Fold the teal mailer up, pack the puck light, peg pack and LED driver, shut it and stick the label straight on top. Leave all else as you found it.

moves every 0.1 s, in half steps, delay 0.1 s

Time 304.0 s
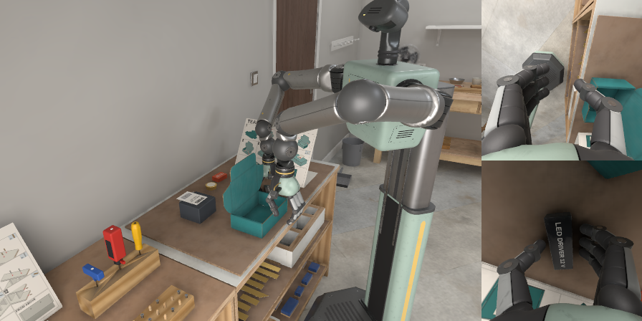C524 R526704617500600500400500492055t500464645i523537647m500536646r477537646e547584669 L529658491500600500416500554040t500530645i523472647m500472647r477472647e565551436

R502502498
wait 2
Rt500503500i500497500m500497500r500497500
Rt500507500i500493500m500493500r500493500
Rt500510500i500490500m500490500r500490500
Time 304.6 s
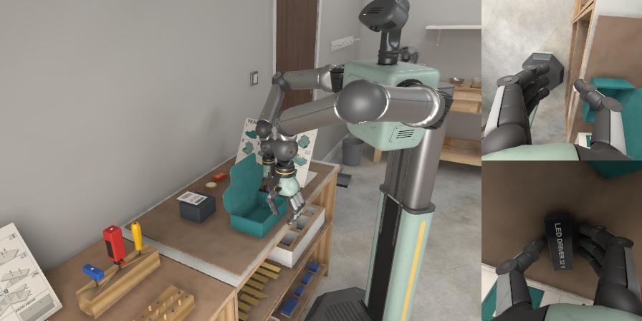C524 R526704617500600500400499492056t500462645i523536646m500536646r477536646e547584669 L529658491500600500416500554040t500530645i523472647m500472647r477472647e565551436

Rt500512500i500488500m500488500r500489500
Rt500512500i500488500m500488500r500489500
Rt500499500i500488500m500489500r500489500
Ri500488500r500489500
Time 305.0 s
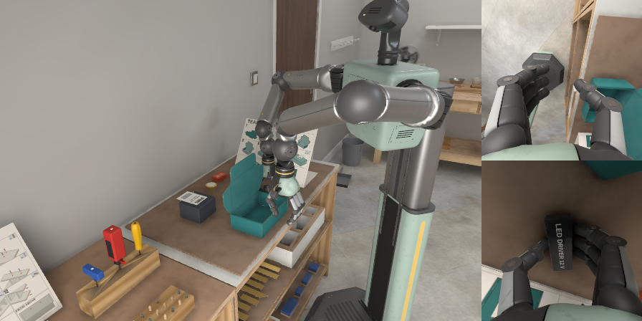C524 R525704616499600500400499492033t500473645i523525647m500525646r477526646e547584669 L529658491500600500416500554040t500530645i523472647m500472647r477472647e565551436

Rt500499500i500499500m500499500r500496500
Rt500513497i500498499m500499499r500501499
Rt500524493i500494497m500497498r500499498
Rt500528490i500489496m500491497r500494497
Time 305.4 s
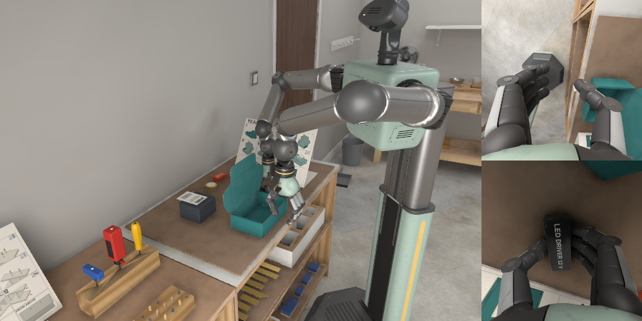C524 R525704616499600499400499492033t500471645i523523647m500522647r477521646e547584669 L529658491500600500416500554040t500530645i523472647m500472647r477472647e565551436

Rt500523491i500487496m500489497r500490497
Ri500486496m500487496r500488497
Rt500521492
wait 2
R504490501
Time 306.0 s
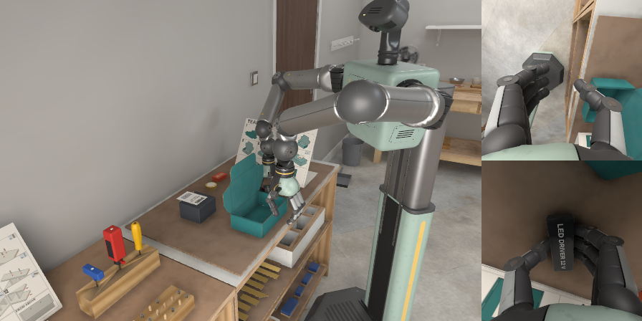C524 R525704616500600500400500492030t500476644i523524646m500524646r477524646e547584669 L529658491500600500416500554040t500530645i523472647m500472647r477472647e565551436

R504476501
R500448500
R505424497
R516418483e508470510
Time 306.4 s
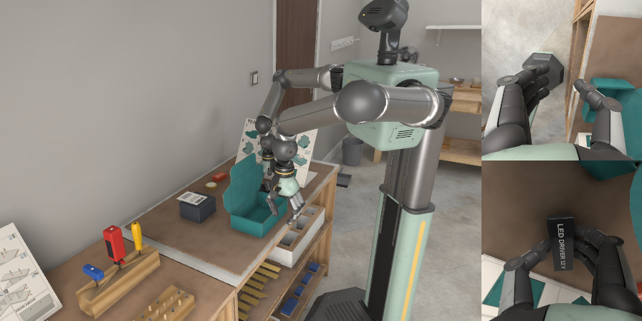C524 R526697617500600500400500492030t500476644i523524646m500524646r477524646e549582671 L529658491500600500416500554040t500530645i523472647m500472647r477472647e565551436

R533422464500496500500e496472499
R552434440502480500500e473480482
R563446420502460498500e448488458
R541462409500450498500e429492431
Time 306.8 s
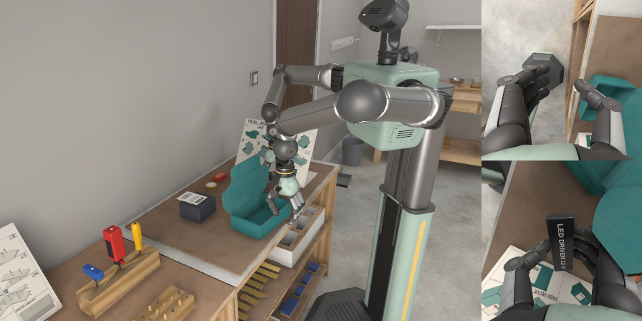C524 R534681607499600500402499482030t500476644i523524646m500524646r477524646e549576672 L530658491500600500416500554040t500530645i523472647m500472647r477472647e565551436

R503474402500446500500e421494415
R467488400500446500500e421492403
R443498399500446498500
R431502396498444498500
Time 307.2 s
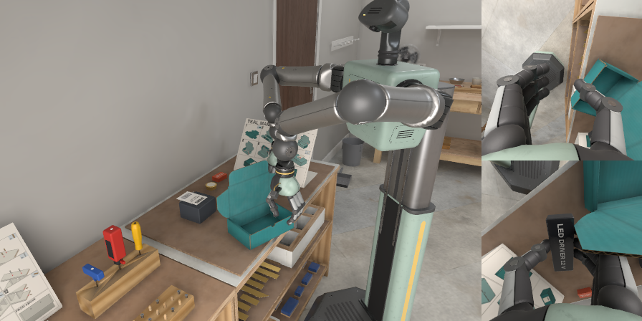C524 R532677586500600500417500444030t500476644i523524646m500524646r477524646e533574654 L529658491500600500416500554040t500530645i523472647m500472647r477472647e565551436

R429502396498446500500
R430500398498458502500
R437500406500472502500e470496403
R462500442500486502500e483494437
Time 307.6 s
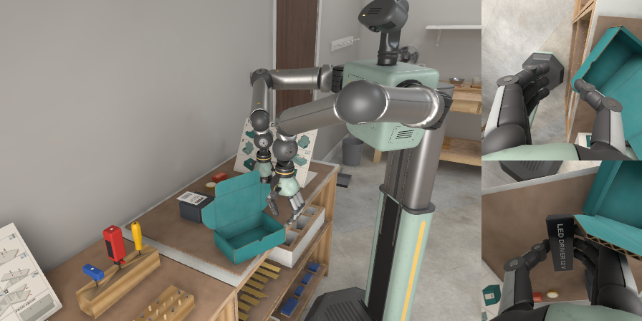C524 R516678563501600500443500418030t500476644i523524646m500524646r477524646e522574631 L529658491500600500416500554040t500530645i523472647m500472647r477472647e565551436

R488498481
hold
hold
hold
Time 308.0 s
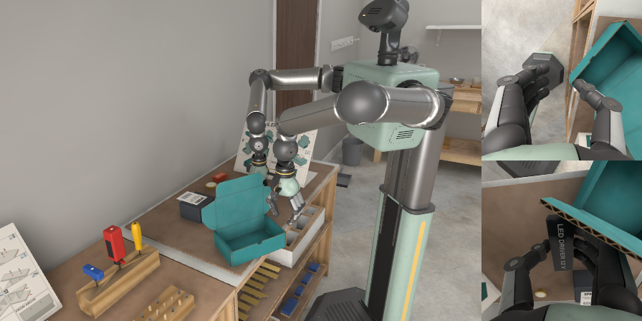C524 R512678558500600500446500416030t500476644i523524646m500524646r477524646e519573623 L529658491500600500416500554040t500530645i523472647m500472647r477472647e565551436

hold
hold
R502500502
hold
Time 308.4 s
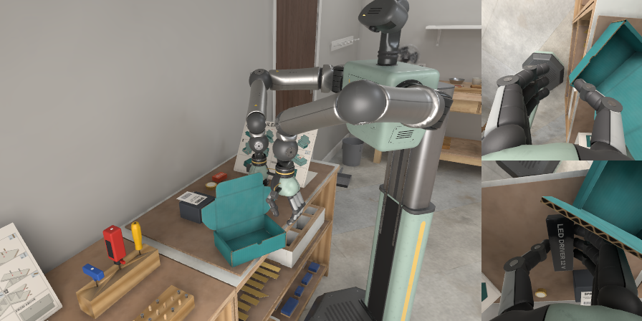C524 R512678558500600500446500416030t500476644i523524646m500524646r477524646e519573623 L529658491500600500416500554040t500530645i523472647m500472647r477472647e565551436

hold
hold
hold
R506492518 L466522505500520500500
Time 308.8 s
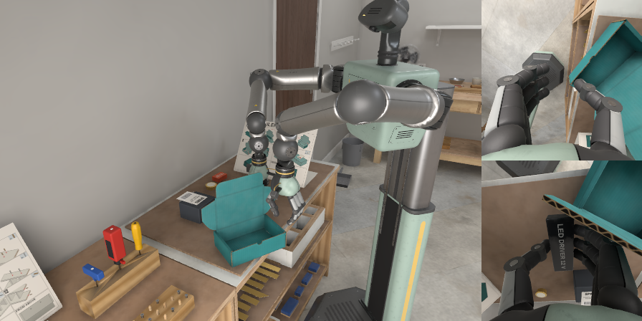C524 R512678559500600500446500416030t500476644i523524646m500524646r477524646e520573623 L529658491500600500416500554040t500530645i523472647m500472647r477472647e565551436

R513488536 L432544509500540500500
R520490548 L419554513500546500500
R529492552 L419552513500546500500
R543492557 L424554512500544500500
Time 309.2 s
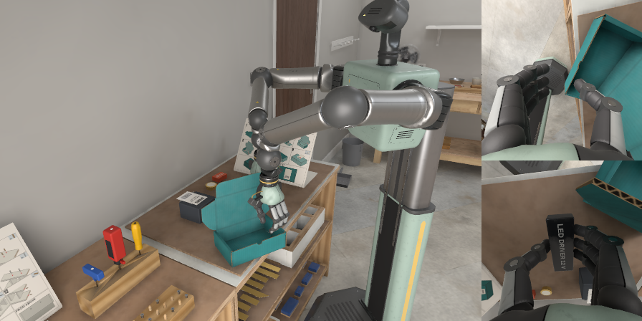C524 R515676566500600500446500416030t500476644i523524646m500524646r477524646e521572630 L515667492501600500434501575040t500530645i523472647m500472647r477472647e558556443

R554494561 L428560509502540502500e461536565
R563496559 L441566507502526502500e467546556
R565498549 L454570506e474570543
R572502528 L472570504e482574533
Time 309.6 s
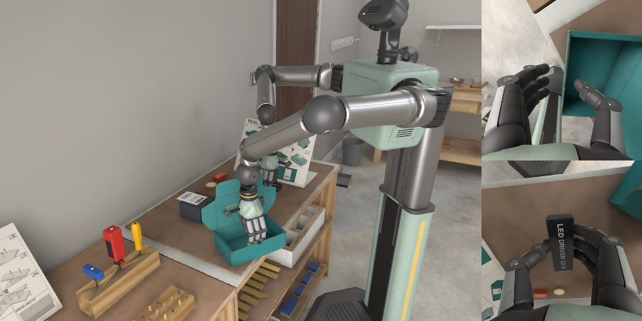C524 R527675579500600499446499416030t500476644i523524646m500524646r477524646e526572643 L500681495501600500454500589040t500530645i523472647m500472647r477472647e550564456

R578506507 L487564501
R576506480e483512465 L495554497
R571508456 L503552497
R564508443 L502530498
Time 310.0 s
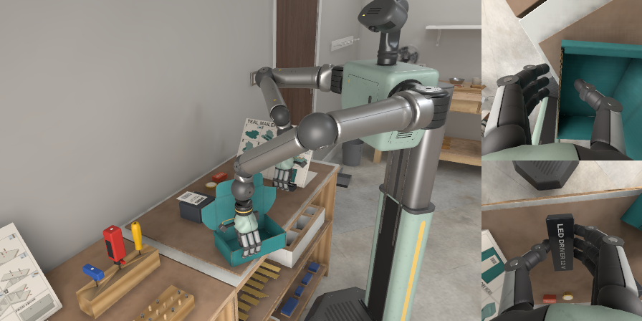C524 R543677579500600500446499416030t500476644i523524646m500524646r477524646e527575644 L497695495501600500454500589040t500530645i523472647m500472647r477472647e548577462

R558510441
R535506461
R513500487
L504498501
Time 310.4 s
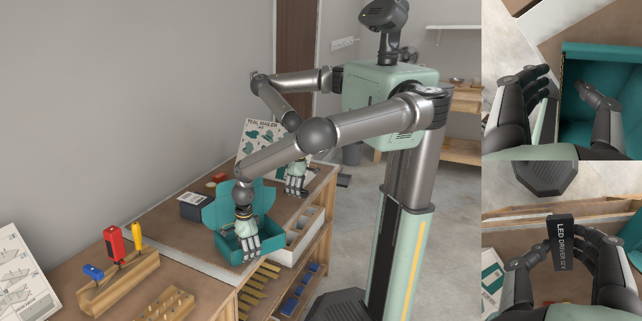C524 R552679569500600500446500416030t500476644i523524646m500524646r477524646e521579627 L497698495500600500454500589040t500530645i523472647m500472647r477472647e548580463

hold
R502498500
L502498498
R503498497
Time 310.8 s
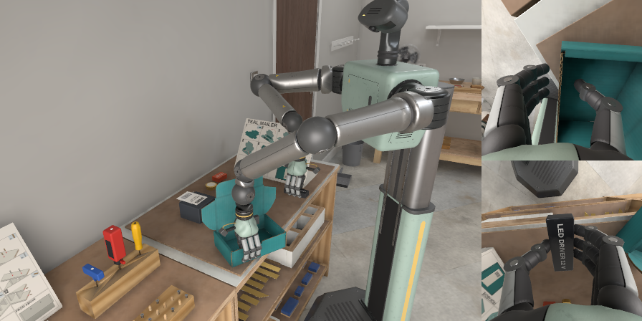C524 R552679569500600500446500416030t500476644i523524646m500524646r477524646e521579628 L497698495500600500454500589040t500530645i523472647m500472647r477472647e548580463

R503498497
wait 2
Lt500498500i500502500m500502500r500502500
Lt500495500i500505500m500505500r500505500
Lm500505500r500505500
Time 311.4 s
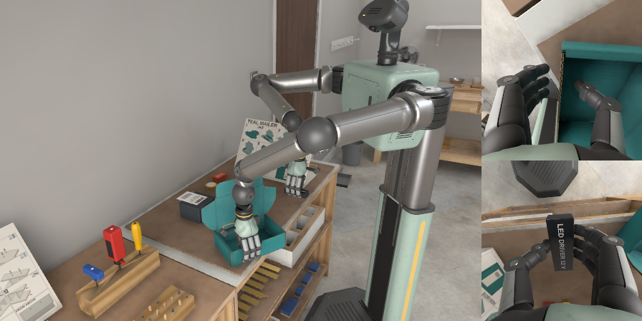C524 R552679569500600500446500416030t500476644i523524646m500524646r477524646e521579627 L497697495500600500454500589039t500529645i523473647m500472647r477473647e548580463

Lt500495500i500505500m500505500r500505500
Lt500495500i500505500m500505500r500505500
Lt500495500i500505500m500505500r500505500
Lt500495500i500505500m500505500r500505500
